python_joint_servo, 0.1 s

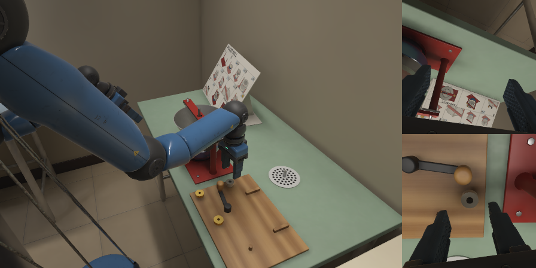R joints -10 23 68 0 -91 13, 569 -126 92, 0 0 -100, 5 100 0, 50. L joints 14 -25 131 6 -72 -10, 396 270 186, 56 4 -83, -6 100 0, 94. Torso joints 801. Base. Camera 108 -618 721, 46 67 -58, 82 -58 -2
right.servo_j([-0.182, 0.405, 1.187, 0.002, -1.587, 0.230])
right.gripper.move(0.050)
left.servo_j([0.237, -0.438, 2.283, 0.100, -1.255, -0.177])
left.gripper.move(0.094)
torso.move(0.801)
base.move(0.000, 0.000, 0.000)

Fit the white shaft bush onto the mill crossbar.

right.servo_j([-0.185, 0.414, 1.131, 0.002, -1.544, 0.291])
left.servo_j([0.235, -0.439, 2.284, 0.099, -1.254, -0.176])
